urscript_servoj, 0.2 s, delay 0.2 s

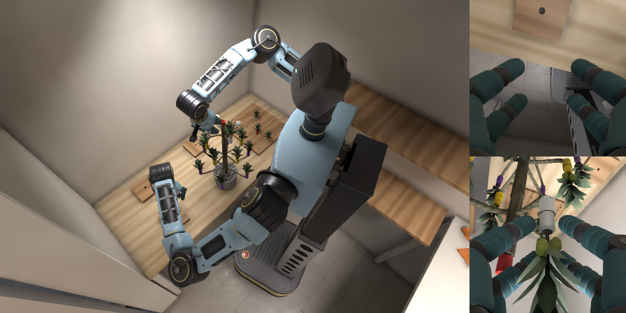R joints 121 -1 -107 87 114 -100 69, 410 -5 462, 8 -42 -90, 98 18 0, 19, tips 19 -18 131, 19 17 131, -19 12 129, -19 -12 129. L joints 31 49 -41 110 57 -100 132, 430 245 244, 0 0 -100, 0 -100 0, 39, tips 19 28 131, 19 -28 131, -19 -28 131, -19 28 131. Torso joints 817. Base. Camera 16 495 1201, 27 -49 -83, -87 -50 1
servoj([2.1072, -0.0202, -1.8692, 1.5108, 1.9812, -1.7487, 1.2060]) # right
rq_move(212) # right
set_thumb([0.019, -0.018, 0.131]) # right
set_index([0.019, 0.017, 0.131]) # right
set_middle([-0.019, 0.012, 0.129]) # right
set_ring([-0.019, -0.012, 0.129]) # right
servoj([0.5400, 0.8509, -0.7085, 1.9264, 0.9900, -1.7407, 2.3104]) # left
rq_move(166) # left
set_thumb([0.019, 0.028, 0.131]) # left
set_index([0.019, -0.028, 0.131]) # left
set_middle([-0.019, -0.028, 0.131]) # left
set_ring([-0.019, 0.028, 0.131]) # left
set_torso([0.817])
set_base([0.000, 0.000, 0.0000])

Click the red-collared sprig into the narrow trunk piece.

servoj([2.1645, 0.0908, -1.8718, 1.5901, 1.9961, -1.7656, 1.1649]) # right
rq_move(157) # right
set_thumb([0.019, -0.031, 0.132]) # right
set_index([0.019, 0.032, 0.132]) # right
set_middle([-0.019, 0.031, 0.131]) # right
set_ring([-0.019, -0.031, 0.131]) # right
servoj([0.5412, 0.8504, -0.7085, 1.9281, 0.9903, -1.7428, 2.3119]) # left
set_index([0.019, -0.028, 0.132]) # left
set_middle([-0.019, -0.028, 0.132]) # left
set_base([0.000, 0.000, -0.0001])
